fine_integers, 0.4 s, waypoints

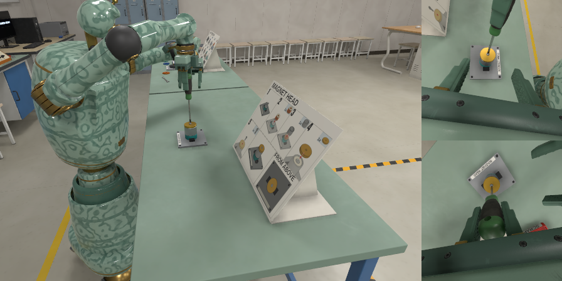R 472 25 235, 0 0 -100, 9 100 0, 32. L 455 121 208, 10 -73 -68, -99 -14 1, 72. Base. Camera 739 -954 540, -16 86 -48, 99 17 -2
47240,2467,23530,1349,31342,-32,3222,45547,12131,20778,18705,-16169,8169,7161,0,0,0

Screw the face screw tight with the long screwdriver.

47263,2299,23597,-11544,29182,-13,0,45539,12132,20774,18705,-16168,8167,7161,1,10,0
